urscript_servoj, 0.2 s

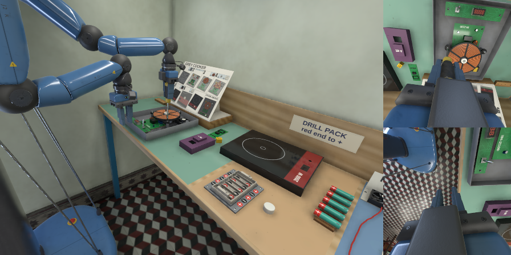R joints -16 -12 117 0 -105 -82, 350 -138 971, 0 0 -100, 99 15 0, 24. L joints -32 44 51 0 -95 -153, 588 -98 1040, 0 0 -100, 9 100 0, 30. Torso joints 845. Base. Camera 80 -839 1295, 61 67 -43, 76 -65 7
servoj([-0.2819, -0.2017, 2.0427, -0.0025, -1.8375, -1.4357]) # right
rq_move(190) # right
servoj([-0.5539, 0.7662, 0.8927, -0.0009, -1.6618, -2.6729]) # left
rq_move(174) # left
set_torso([0.845])
set_base([0.000, 0.000, 0.0000])

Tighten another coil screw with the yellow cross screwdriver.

servoj([-0.2834, -0.2031, 2.0439, -0.0029, -1.8367, -1.4343]) # right
servoj([-0.5535, 0.7644, 0.9073, -0.0013, -1.6775, -2.6756]) # left
rq_move(254) # left
set_base([0.000, 0.000, 0.0001])
